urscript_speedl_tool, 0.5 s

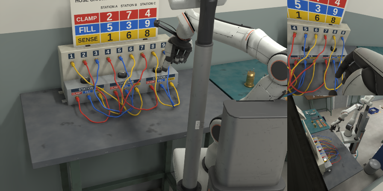R 101 677 1451, -31 95 -3, 18 9 98, 21, tips 24 37 155, 24 97 157, 9 62 105, -14 57 93, -30 55 85. Base. Camera 926, 1 49 87, 100 -2 0

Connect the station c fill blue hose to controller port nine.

speedl(in_tool([0.016, -0.056, 0.003, -0.05, -0.02, -0.21]), a=5)
rq_move(213)
set_thumb([0.000, 0.000, 0.000])
set_index([0.000, 0.001, -0.002])
set_middle([0.000, 0.000, 0.000])
set_ring([0.000, 0.000, 0.000])
set_little([0.000, 0.000, 0.000])
set_base([0.000, 0.000, 0.000])
